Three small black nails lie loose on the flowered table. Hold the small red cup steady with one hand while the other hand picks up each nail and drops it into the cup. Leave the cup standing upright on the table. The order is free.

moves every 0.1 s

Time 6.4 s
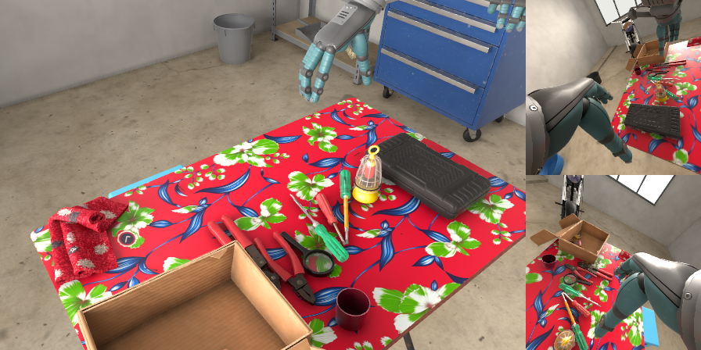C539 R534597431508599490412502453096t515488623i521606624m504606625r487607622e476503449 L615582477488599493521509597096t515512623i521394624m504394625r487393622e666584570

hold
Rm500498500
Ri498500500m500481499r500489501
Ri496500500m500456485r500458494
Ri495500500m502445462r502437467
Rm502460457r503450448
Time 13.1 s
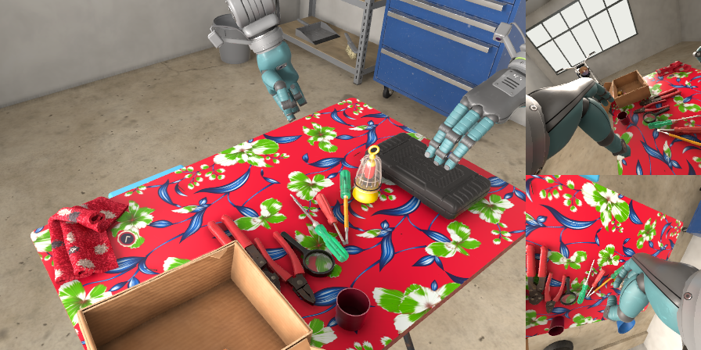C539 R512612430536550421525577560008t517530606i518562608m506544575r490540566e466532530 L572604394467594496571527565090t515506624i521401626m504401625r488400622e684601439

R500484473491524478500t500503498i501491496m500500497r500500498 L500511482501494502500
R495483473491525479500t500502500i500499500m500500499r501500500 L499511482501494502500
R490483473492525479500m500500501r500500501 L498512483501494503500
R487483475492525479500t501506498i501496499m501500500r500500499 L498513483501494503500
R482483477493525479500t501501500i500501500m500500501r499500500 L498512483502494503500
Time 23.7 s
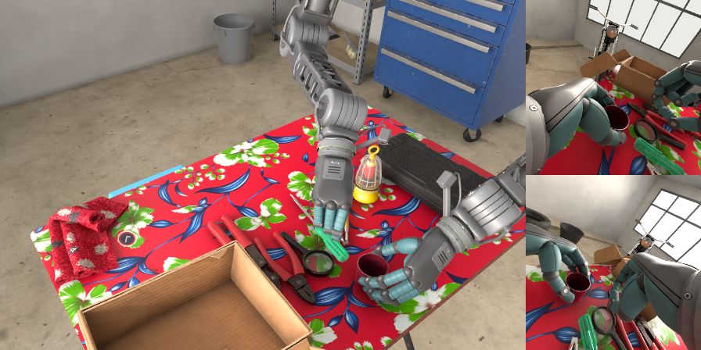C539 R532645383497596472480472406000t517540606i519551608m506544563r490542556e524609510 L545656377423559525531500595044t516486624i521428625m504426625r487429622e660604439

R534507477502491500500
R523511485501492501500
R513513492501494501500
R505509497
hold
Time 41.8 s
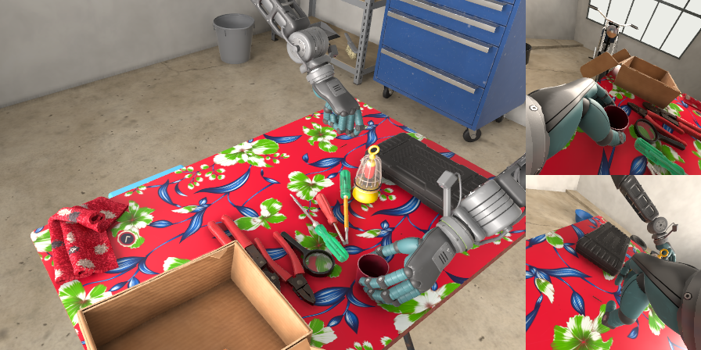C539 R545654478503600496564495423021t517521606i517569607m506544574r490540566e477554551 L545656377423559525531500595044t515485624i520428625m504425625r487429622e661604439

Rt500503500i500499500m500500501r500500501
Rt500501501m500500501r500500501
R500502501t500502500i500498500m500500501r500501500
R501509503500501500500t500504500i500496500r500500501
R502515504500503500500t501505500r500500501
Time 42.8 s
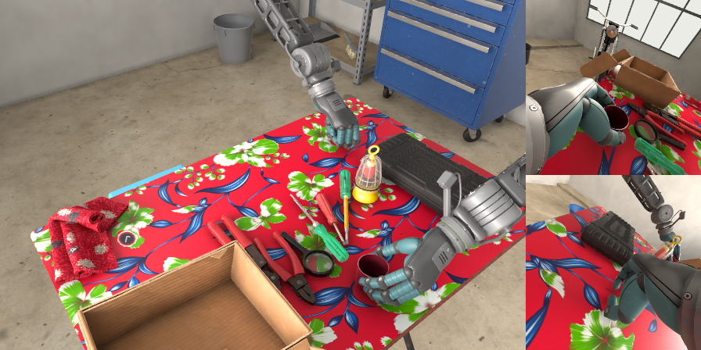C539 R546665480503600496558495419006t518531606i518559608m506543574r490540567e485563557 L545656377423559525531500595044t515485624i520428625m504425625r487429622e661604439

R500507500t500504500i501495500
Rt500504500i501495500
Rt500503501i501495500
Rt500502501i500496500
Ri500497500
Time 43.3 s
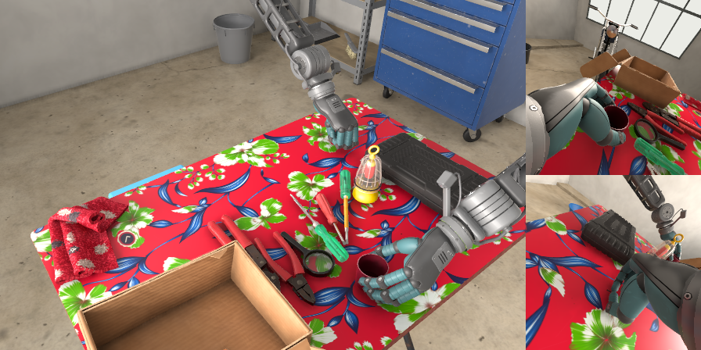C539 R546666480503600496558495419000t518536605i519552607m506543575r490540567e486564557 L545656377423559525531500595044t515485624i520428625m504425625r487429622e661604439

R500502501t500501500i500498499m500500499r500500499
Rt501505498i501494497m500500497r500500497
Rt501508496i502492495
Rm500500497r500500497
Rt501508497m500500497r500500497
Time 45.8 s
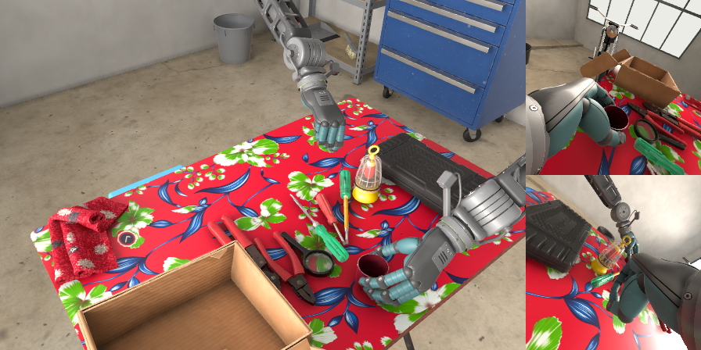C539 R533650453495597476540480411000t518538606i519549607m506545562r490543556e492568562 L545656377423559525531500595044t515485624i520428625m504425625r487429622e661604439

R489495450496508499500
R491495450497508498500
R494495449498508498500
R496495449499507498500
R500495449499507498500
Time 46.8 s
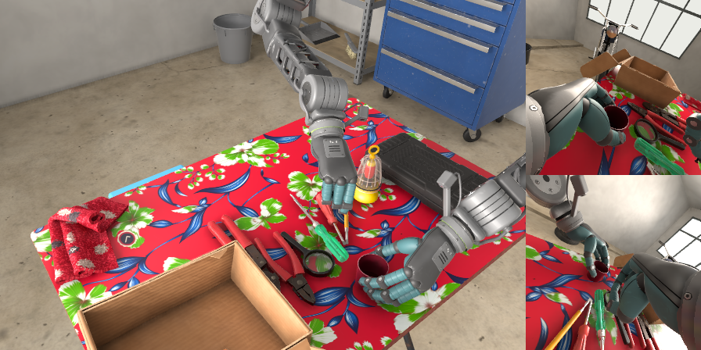C539 R534645399498596471511472405000t518538606i519549607m506545562r490543556e507601526 L545656377423559525531500595044t515485624i520428625m504425625r487429622e661604439

R516498451500508496500
R518500454501508496500
R520502459501508496500
R517506467501508497500
R513511479501507498500
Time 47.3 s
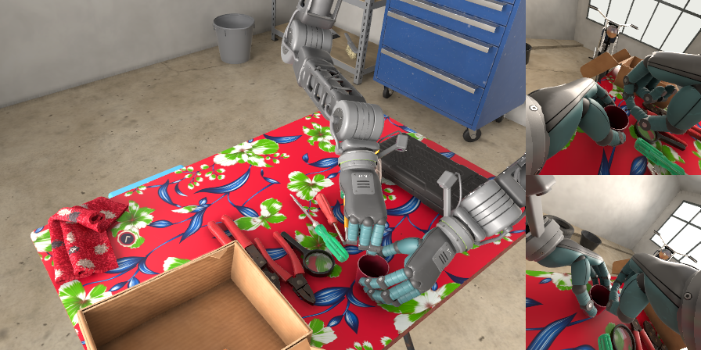C539 R543647377501596474496474404000t518538606i519549607m506545562r490543556e524609504 L545656377423559525531500595044t515485624i520428625m504425625r487429622e661604439

R507511490501505499500
R502506497
R500502499
hold
hold
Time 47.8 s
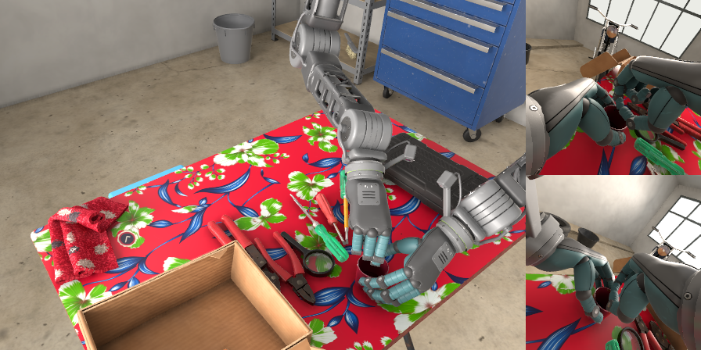C539 R544649376500597474492474404000t518538606i519549607m506545562r490543556e529610501 L545656377423559525531500595044t515485624i520428625m504425625r487429622e661604439

R501501502t500505497i501495497
R501502503t500501500i500499500
Rt500498500i500502500
R500500500501500500500t500496500i499504500
R499496496508500499500t500492500i498512500m500500502r500499502e494496485
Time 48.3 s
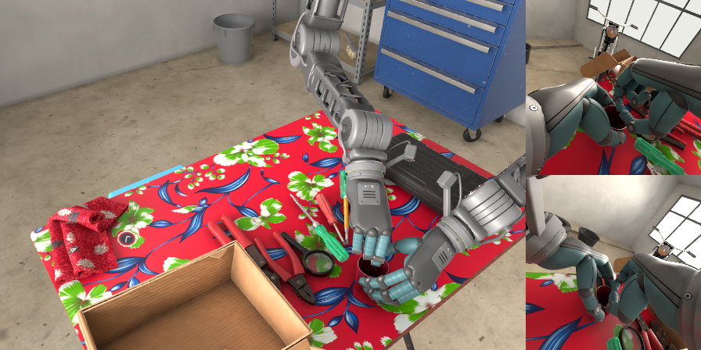C539 R544650376500597476492476403000t518536606i519552607m506545562r490542556e529610502 L545656377423559525531500595044t515485624i520428625m504425625r487429622e661604439

R500493493516500499500t499488500i497518500r500499505e485490469
R500491491519500499500i498514500m500499507r500499505e482486462
R500492494520499498500t500495501i499508500m500500506r500499506e487485462
R501492496520499498500m500500506r500499505e488482462
R500491496519499499500m500499505e491481464
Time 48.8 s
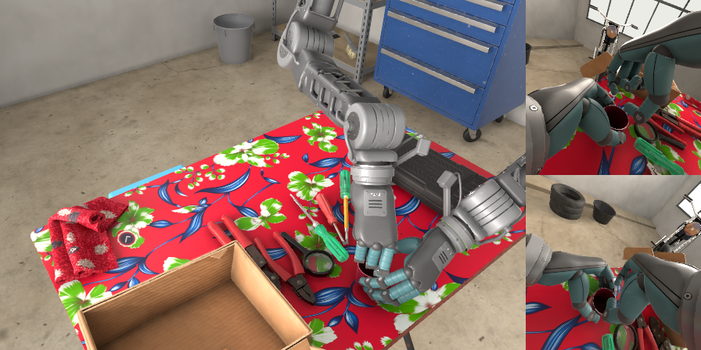C539 R544645375503599510492510401017t517525607i517569608m506545571r490540565e522603484 L545656377423559525531500595044t515485624i520428625m504425625r487429622e661604439

R495486495512500499500m500499504r500500502e494486475
R492482494504500499500
R484478489496500500500
R477474482490500501500
R473473477485500502500
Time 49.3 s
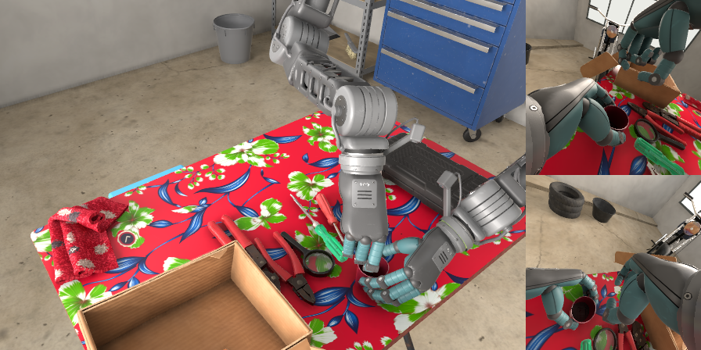C539 R536634368503600508492508401017t518525607i517569608m506544574r490541566e518598476 L545656377423559525531500595044t515485624i520428625m504425625r487429622e661604439

R473476477483501501500
R477480481483500501500
R480483485483500501500
R486488488484500501500
R490492492487501501500
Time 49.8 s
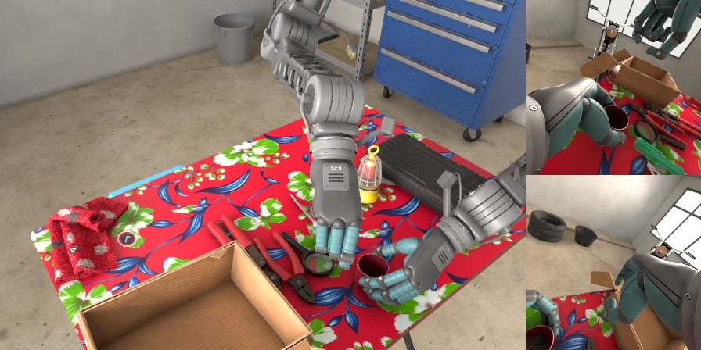C539 R526625358501598478493478403017t517525607i517569608m506544574r490541566e513598480 L545656377423559525531500595044t515485624i520428625m504425625r487429622e661604439

R495496496493501501500
R498498499497500500500
R500500500
hold
hold
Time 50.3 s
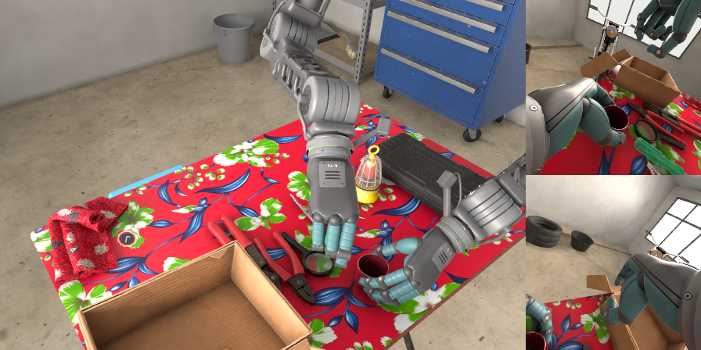C539 R525624357500596474492474404017t517525607i517569608m506544574r490541566e513598482 L545656377423559525531500595044t515485624i520428625m504425625r487429622e661604439

hold
L501500500t499494500i500504500m499501500r501502500
Lt499500500i500501500m500501500r500500501
L502500499t500502500i500498500m500498500r500498500
L502500499t500504500i500495500m501496500r500496500
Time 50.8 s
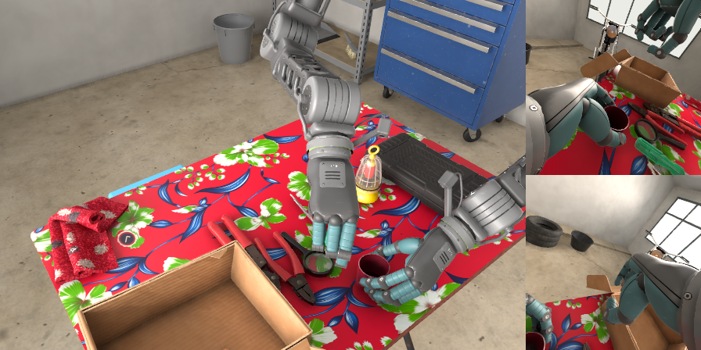C539 R525624357501597474492474404017t517525607i517569608m506544574r490541566e513598482 L546656377423559525531500595047t515488624i521426626m504424625r487428622e661604439

L507495498t500509500i500486500m500489500r500485499
L512489496t500514500i500481500m500484500r500481500
L519482494t500510500r500484500
L523475493t500504500i500493499m500492500r500491500
L526470492e529496497
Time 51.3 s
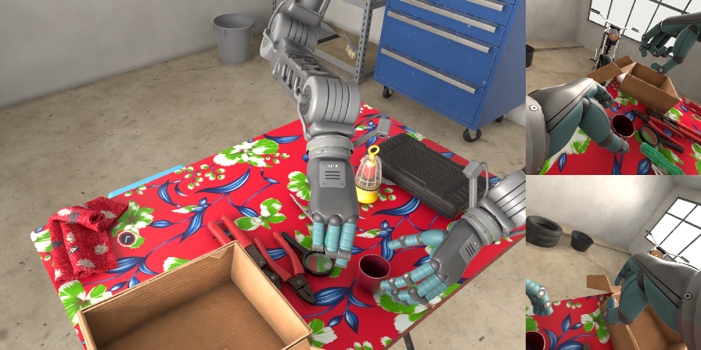C539 R525624357501597474492474404017t517525607i517569608m506544574r490541566e513598482 L554647375423559525531500595078t515500625i521407625m504407625r487407622e669604440

L526468492
L521472493
L514479495
R499500500 L507489498
hold
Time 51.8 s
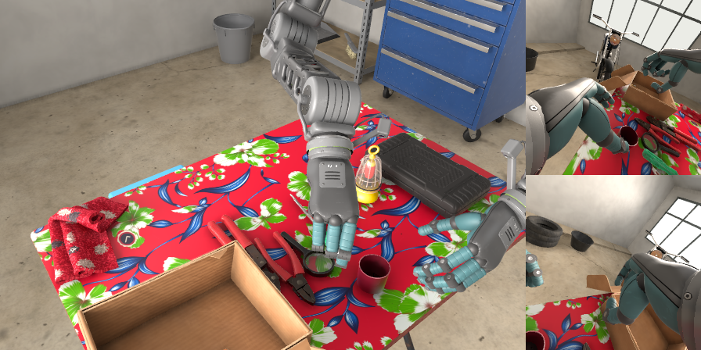C539 R525624357501597474492474404017t518525607i517569608m506544574r490541566e513598482 L563636372423559525531500595078t515500625i521407625m504407625r487406622e679602438

hold
hold
hold
hold
hold
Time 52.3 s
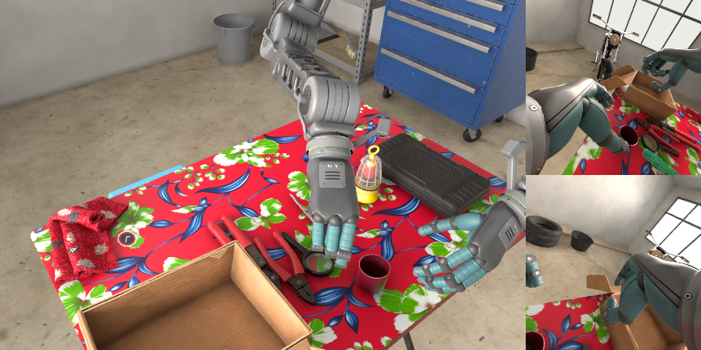C539 R525624357501597474492474404017t518525607i517569608m506544574r490541566e513598482 L562636372423559525531500595078t515500625i521407625m504407625r487406622e679602438

hold
hold
hold
hold
hold
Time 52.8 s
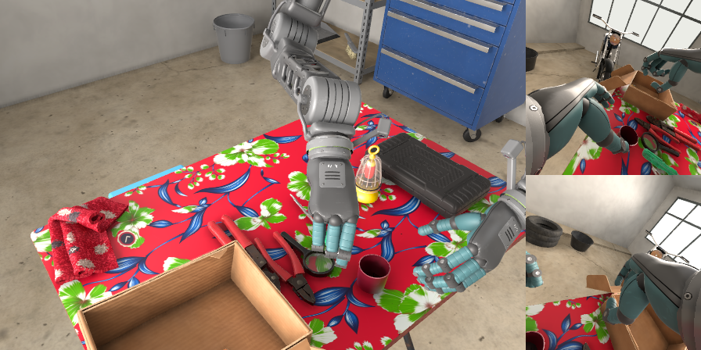C539 R525624357501597474492474404017t517525607i517569608m506544574r490541566e513598482 L562636372423559525531500595078t515500625i521407625m504407625r487406622e679602438

done
